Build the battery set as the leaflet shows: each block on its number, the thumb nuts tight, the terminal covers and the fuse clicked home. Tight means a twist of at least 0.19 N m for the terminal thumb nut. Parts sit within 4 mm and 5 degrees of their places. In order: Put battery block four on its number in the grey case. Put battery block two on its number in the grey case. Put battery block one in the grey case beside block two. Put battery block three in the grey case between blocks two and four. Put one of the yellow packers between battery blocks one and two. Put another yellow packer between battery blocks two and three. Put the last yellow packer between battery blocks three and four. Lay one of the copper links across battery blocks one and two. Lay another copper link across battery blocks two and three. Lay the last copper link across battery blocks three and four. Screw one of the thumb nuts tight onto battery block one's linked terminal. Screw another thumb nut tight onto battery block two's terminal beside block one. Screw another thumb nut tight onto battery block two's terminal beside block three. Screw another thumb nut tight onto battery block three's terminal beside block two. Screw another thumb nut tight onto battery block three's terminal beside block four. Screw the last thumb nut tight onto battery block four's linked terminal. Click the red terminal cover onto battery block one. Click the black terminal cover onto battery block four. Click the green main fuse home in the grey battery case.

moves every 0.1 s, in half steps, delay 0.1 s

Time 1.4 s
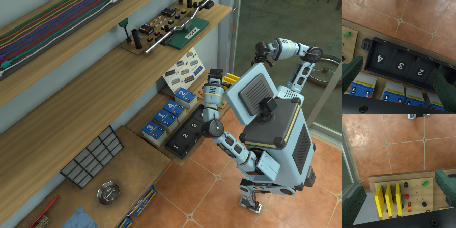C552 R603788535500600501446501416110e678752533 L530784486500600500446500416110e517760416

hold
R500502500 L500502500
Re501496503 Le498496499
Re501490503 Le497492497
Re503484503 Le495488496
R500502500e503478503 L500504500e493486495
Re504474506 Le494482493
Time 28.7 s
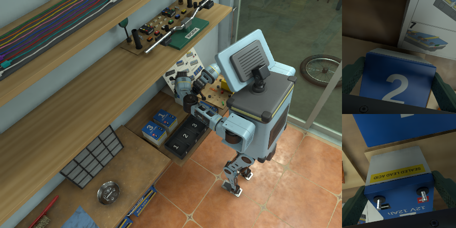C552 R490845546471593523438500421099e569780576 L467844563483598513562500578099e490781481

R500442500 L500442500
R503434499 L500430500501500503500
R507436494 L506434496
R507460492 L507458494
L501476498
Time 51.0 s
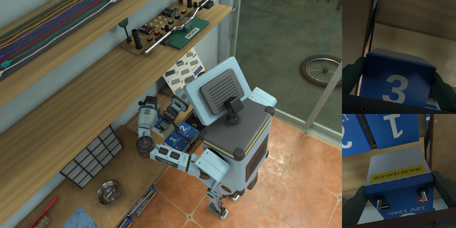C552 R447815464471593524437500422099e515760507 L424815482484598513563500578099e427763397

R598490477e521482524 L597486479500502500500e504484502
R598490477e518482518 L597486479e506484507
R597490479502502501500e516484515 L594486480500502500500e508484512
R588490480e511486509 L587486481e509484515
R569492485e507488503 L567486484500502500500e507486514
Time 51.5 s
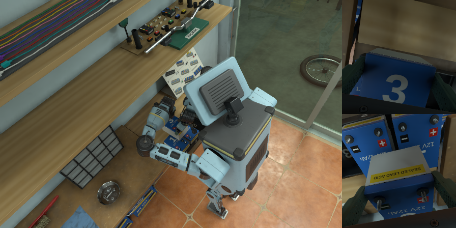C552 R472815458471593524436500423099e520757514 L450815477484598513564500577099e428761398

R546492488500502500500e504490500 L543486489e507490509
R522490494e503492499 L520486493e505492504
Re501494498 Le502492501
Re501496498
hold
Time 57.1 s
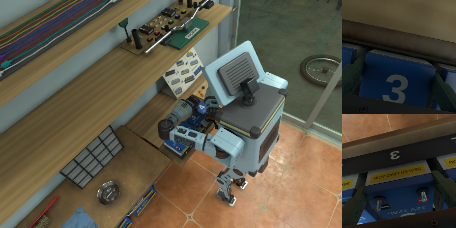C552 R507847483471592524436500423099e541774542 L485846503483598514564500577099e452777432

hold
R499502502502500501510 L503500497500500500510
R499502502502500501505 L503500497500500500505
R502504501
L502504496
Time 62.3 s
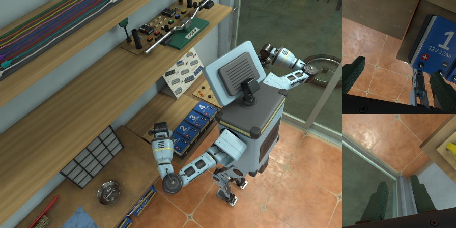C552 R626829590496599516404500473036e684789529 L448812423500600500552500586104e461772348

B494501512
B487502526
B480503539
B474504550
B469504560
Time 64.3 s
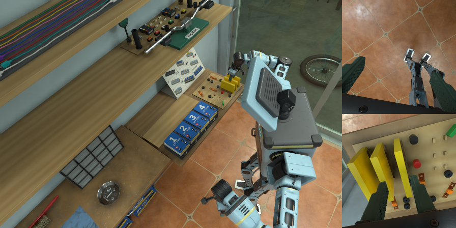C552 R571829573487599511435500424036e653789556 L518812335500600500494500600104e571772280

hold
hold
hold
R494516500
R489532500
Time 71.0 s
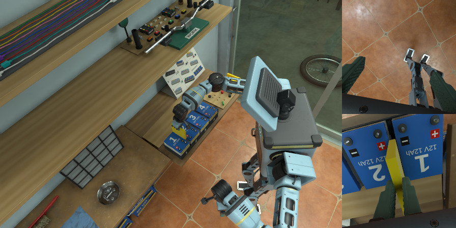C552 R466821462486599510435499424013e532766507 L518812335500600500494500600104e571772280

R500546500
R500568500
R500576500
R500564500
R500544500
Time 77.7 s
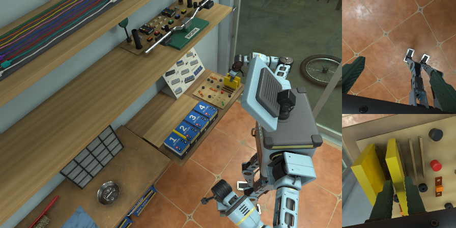C552 R574842583487598511437500423013e655789555 L518812335500600500494500600104e571772280

R500496500
R500476500
R500456500
R500448500
R500454500
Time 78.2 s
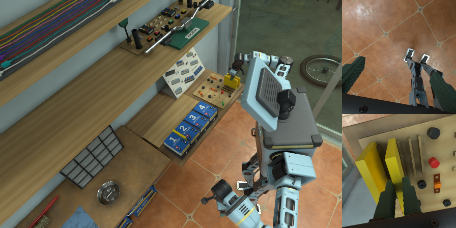C552 R574837583487598511437500423013e655788555 L518812335500600500494500600104e571772280

R500472500e495504502
hold
hold
hold
R488484487
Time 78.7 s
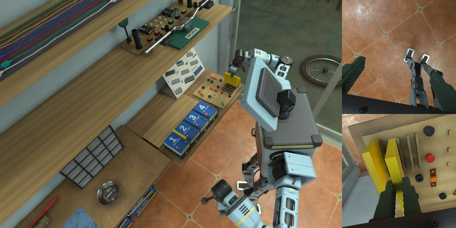C552 R574831583487598511437500423013e654788555 L518812335500600500494500600104e571772280

R475466471
R460454454
R446450441
R437456431
R435468426e430486530
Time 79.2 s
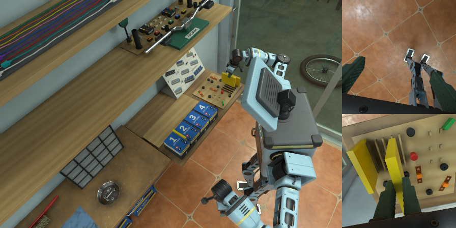C552 R566822574486598511436500423013e648785559 L518812335500600500494500600104e571772280

R435484426
R432494423
R432498423498502499500
R430498422
R430500422500500500500
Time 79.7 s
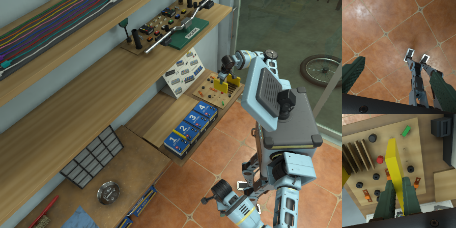C552 R547817553487599511436500423013e627780567 L518812335500600500494500600104e571772280

R431500425
R431498425500500500500
R431498425
R432500423e397474482
R432500423
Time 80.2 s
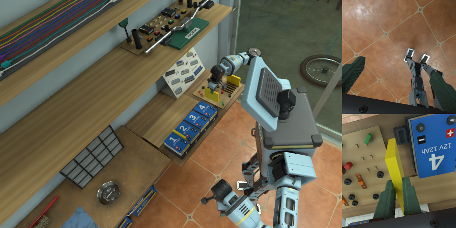C552 R528817532487599511436500423013e599773567 L518812335500600500494500600104e571772280

R430498422
R432498423
R429500424
R431500425500502500500
R432500423e416484442
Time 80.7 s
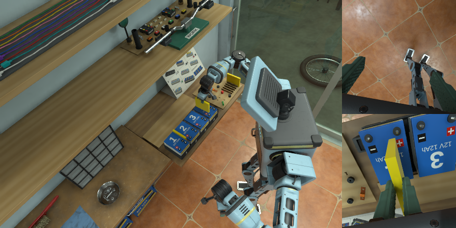C552 R509817511487599511436500423013e571768557 L518812335500600500494500600104e571772280

R432500423
R431498425
R434500428
R446500441
R463498459
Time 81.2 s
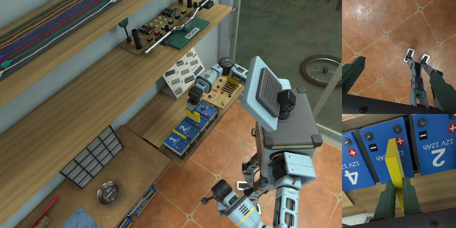C552 R490817490488599511435500424013e549766539 L518812335500600500494500600104e571772280

R480498479
hold
hold
hold
R499512502501500503500
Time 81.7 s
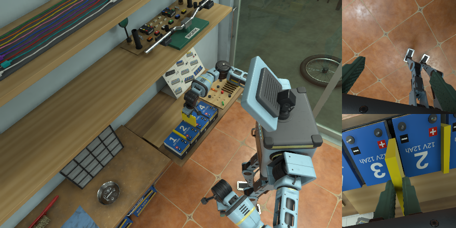C552 R485817484487599511435500424013e545766534 L518812335500600500494500600104e571772280

R499522502501498503500
R501524503
R501522503e502502501
R500536500
R499550497
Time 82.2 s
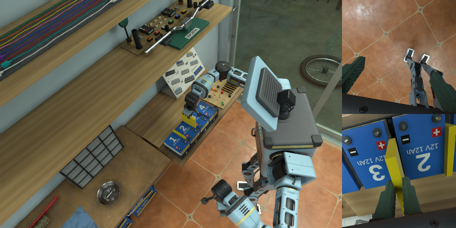C552 R485822485486598511436500423013e545767534 L518812335500600500494500600104e572772280

R500570500
R499572502
R500560500
R500544500
R500528500
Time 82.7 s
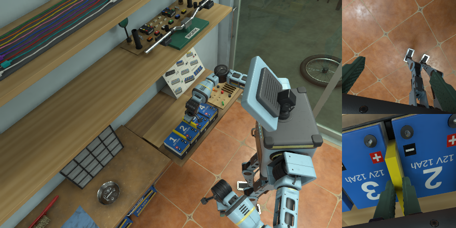C552 R484839485486598511436500423013e544775534 L518812335500600500494500600104e572772280

R500520500
R500510500
hold
hold
hold
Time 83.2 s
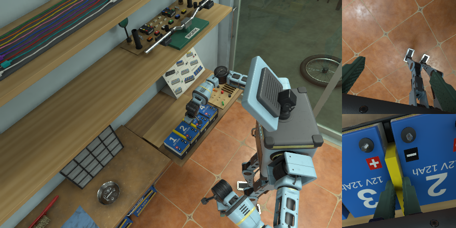C552 R484843485486598511436500423013e544778534 L518812335500600500494500600104e572771280

R501508498500500500512
hold
R500506500
hold
R503502503e501492503
R506482507
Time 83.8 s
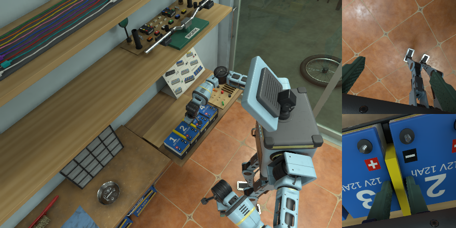C552 R484843484486598511436499423024e544778534 L518812335500600500494500600104e572772280

R512458513500500500512
R528438531
R550440553
R563452569
R569472575
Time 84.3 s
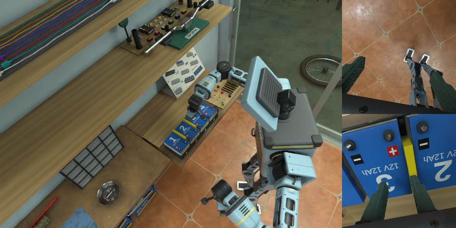C552 R491832491485598511436499423036e550772542 L518812335500600500494500600104e572772280

R571488576e580494565
R571496576
R574500578
R572498579
R572500579
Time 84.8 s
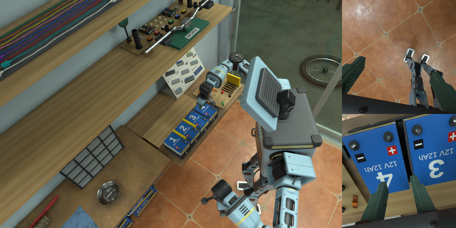C552 R510828512485598511436499423036e574772559 L518812335500600500494500600104e571772280

R572502579
R572502577
R572500577
R572500579
R570502578
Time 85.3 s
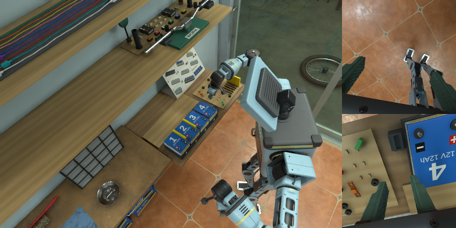C552 R530827534485598511436499423036e604776568 L518812335500600500494500600104e571772280

R572502579
R572500577e605522486
R571500576499498497500
R570500578
R572502579500500500500
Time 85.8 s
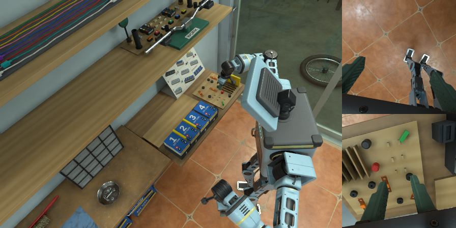C552 R550827555486598511436499423036e633781565 L518812335499600500494500600104e572772280

R570500578
R572500579e565516468
R570502578e553518470
R570504578e546512471
R569504575e541508473
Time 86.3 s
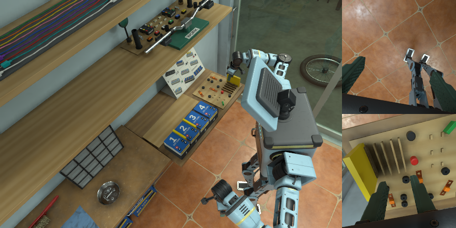C552 R570828576486598511436499423036e652785557 L518812335500600500494500600104e571772280

R555512561
R535518540
R518514520
hold
hold
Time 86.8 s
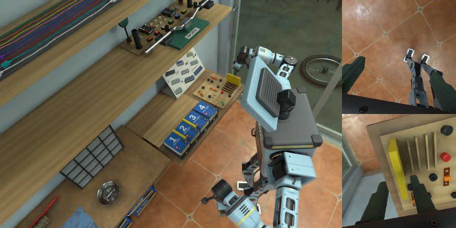C552 R583831590486598511436500423036e660786552 L518812335500600500494500600104e571772280

hold
hold
R497514501
R494528504
R493538506
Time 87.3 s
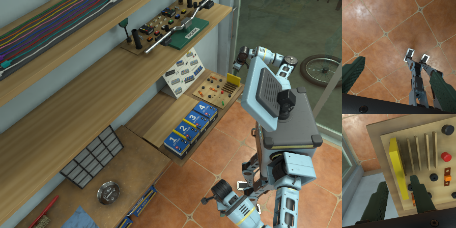C552 R583832590486598511436500423036e660786552 L518812335500600500494500600104e571772280

R493542506e495510502
R496536505
R497526503
R497514501
hold
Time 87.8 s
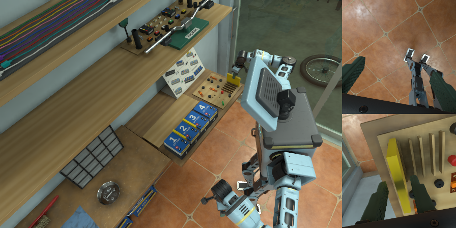C552 R582841592487599511436500423036e658788553 L518812335500600500494500600104e571772280

hold
R500500500500500500464
hold
hold
hold
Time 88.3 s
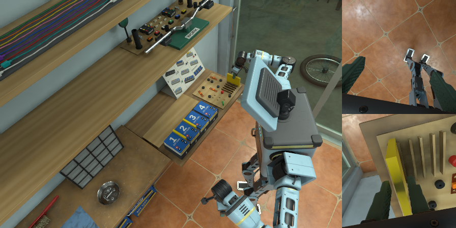C552 R581842592487599511436500423019e658788553 L518812335500600500494500600104e571772280

hold
hold
R500496500
R500476500
R500456500
R501448498
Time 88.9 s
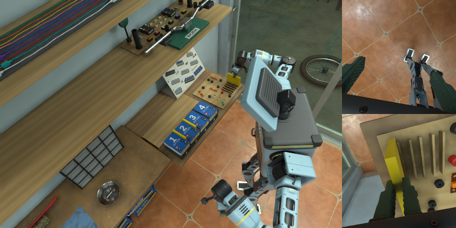C552 R581840592487598511436500423013e658787553 L518812335500600500494500600104e571772280

R501454498e497498503
R500472500
hold
hold
R500500500
